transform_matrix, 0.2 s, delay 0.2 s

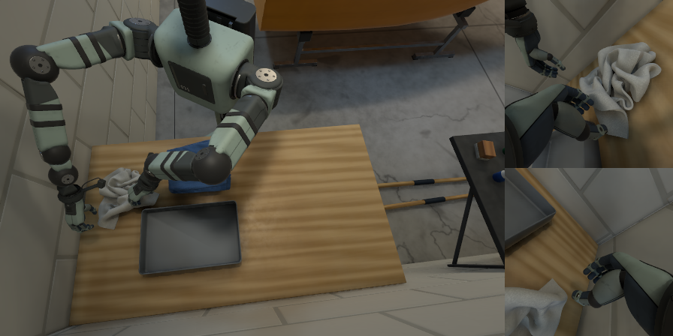R 632 -157 117, 2 1 -100, 93 36 2, 33, tips 13 17 105, 17 62 105, 3 63 105, -10 63 102. L 480 -69 71, 1 -2 -100, -81 59 -2, 41, tips 13 -13 105, 17 -66 105, 3 -66 105, -10 -66 102. Base. Camera 520 371 982, -33 -13 -94, -44 90 3
right matrix: -0.363 0.932 0.023 0.632 0.932 0.363 0.009 -0.157 0.000 0.025 -1.000 0.117; gripper: 0.033; thumb: 0.013 0.017 0.105; index: 0.017 0.062 0.105; middle: 0.003 0.063 0.105; ring: -0.010 0.063 0.102
left matrix: -0.589 -0.808 0.013 0.480 -0.808 0.588 -0.022 -0.069 0.010 -0.023 -1.000 0.071; gripper: 0.041; thumb: 0.013 -0.013 0.105; index: 0.017 -0.066 0.105; middle: 0.003 -0.066 0.105; ring: -0.010 -0.066 0.102
base: 0.000 0.000 0.000

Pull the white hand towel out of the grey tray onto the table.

right matrix: -0.376 0.926 0.032 0.634 0.927 0.375 0.013 -0.155 0.000 0.035 -0.999 0.112; thumb: 0.012 0.017 0.105; index: 0.017 0.063 0.105
left matrix: -0.589 -0.808 0.020 0.480 -0.808 0.589 -0.026 -0.070 0.010 -0.031 -0.999 0.062; gripper: 0.040; thumb: 0.013 -0.012 0.105
